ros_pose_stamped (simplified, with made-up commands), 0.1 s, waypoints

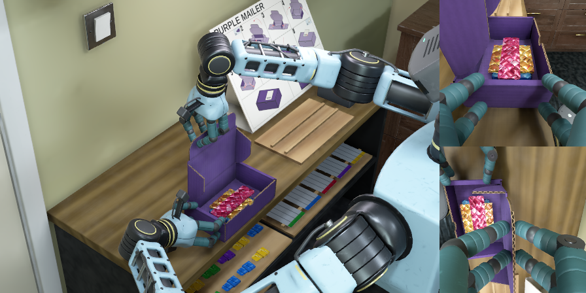R 558 72 1010, 18 1 -98, 98 8 18, 2, tips 18 -10 129, 19 8 128, -19 8 128, -19 -8 128. L 487 140 851, 9 -90 -43, -100 -10 0, 60, tips 19 38 131, 19 -38 131, -19 -38 131, -19 38 131. Base. Camera -275 907 1879, 54 -58 -61, -73 -69 1
right_pose: {position: {x: 0.5578, y: 0.0724, z: 1.0099}, orientation: {x: 0.676, y: 0.731, z: 0.064, w: 0.061}}
right_gripper: {position: 0.0019}
right_thumb: {thumb_x: 0.0185, thumb_y: -0.0102, thumb_z: 0.1288}
right_index: {index_x: 0.0186, index_y: 0.0079, index_z: 0.1281}
right_middle: {middle_x: -0.0186, middle_y: 0.0082, middle_z: 0.1282}
right_ring: {ring_x: -0.0186, ring_y: -0.0083, ring_z: 0.1283}
left_pose: {position: {x: 0.4871, y: 0.1397, z: 0.8509}, orientation: {x: 0.625, y: -0.568, z: 0.397, w: 0.359}}
left_gripper: {position: 0.0601}
left_thumb: {thumb_x: 0.0185, thumb_y: 0.0384, thumb_z: 0.1306}
left_index: {index_x: 0.0186, index_y: -0.0379, index_z: 0.1310}
left_middle: {middle_x: -0.0186, middle_y: -0.0379, middle_z: 0.1312}
left_ring: {ring_x: -0.0186, ring_y: 0.0380, ring_z: 0.1310}
base: {forward: 0.0000, left: 0.0000, turn_left: 0.000}

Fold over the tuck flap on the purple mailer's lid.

right_pose: {position: {x: 0.5582, y: 0.0727, z: 1.0063}, orientation: {x: 0.676, y: 0.732, z: 0.062, w: 0.062}}
right_gripper: {position: 0.0081}
right_thumb: {thumb_x: 0.0185, thumb_y: -0.0102, thumb_z: 0.1308}
right_index: {index_x: 0.0186, index_y: 0.0149, index_z: 0.1311}
right_middle: {middle_x: -0.0186, middle_y: 0.0152, middle_z: 0.1312}
right_ring: {ring_x: -0.0186, ring_y: -0.0143, ring_z: 0.1312}
left_pose: {position: {x: 0.4857, y: 0.1397, z: 0.8412}, orientation: {x: 0.627, y: -0.574, z: 0.390, w: 0.355}}
left_gripper: {position: 0.0662}
left_thumb: {thumb_x: 0.0158, thumb_y: 0.0430, thumb_z: 0.1305}
left_index: {index_x: 0.0186, index_y: -0.0395, index_z: 0.1315}
left_middle: {middle_x: -0.0186, middle_y: -0.0389, middle_z: 0.1312}
left_ring: {ring_x: -0.0186, ring_y: 0.0387, ring_z: 0.1310}
base: {forward: 0.0000, left: 0.0006, turn_left: 0.000}
